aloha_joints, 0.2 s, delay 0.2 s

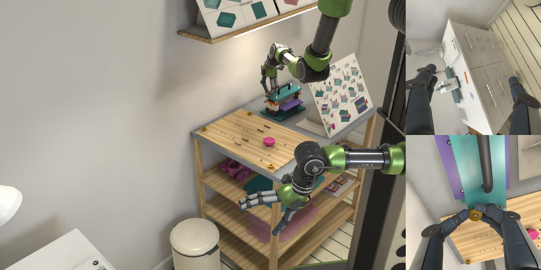R joints 85 14 74 16 -54 154, 153 -747 133, -1 4 -100, -44 90 4, 12, tips 0 -15 143, 12 10 145, -12 18 147. L joints -5 -26 121 0 -85 0, 416 190 199, 76 -7 -64, -64 6 -76, 126, tips 0 75 145, 12 -74 147, -12 -74 147. Torso joints 838. Base. Camera 621 999 996, -6 -85 -52, -99 10 -6
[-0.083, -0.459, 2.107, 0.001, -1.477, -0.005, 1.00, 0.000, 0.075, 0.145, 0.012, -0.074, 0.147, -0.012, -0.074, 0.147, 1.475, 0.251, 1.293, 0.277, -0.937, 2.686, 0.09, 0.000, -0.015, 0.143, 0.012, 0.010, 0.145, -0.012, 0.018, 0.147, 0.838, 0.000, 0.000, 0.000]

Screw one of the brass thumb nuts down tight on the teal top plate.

[-0.081, -0.457, 2.105, 0.002, -1.477, -0.007, 1.00, 0.000, 0.075, 0.145, 0.012, -0.074, 0.147, -0.012, -0.074, 0.147, 1.450, 0.242, 1.309, 0.137, -0.906, 2.923, 0.00, 0.000, 0.010, 0.131, 0.012, -0.003, 0.139, -0.012, -0.013, 0.132, 0.838, 0.000, 0.000, 0.000]
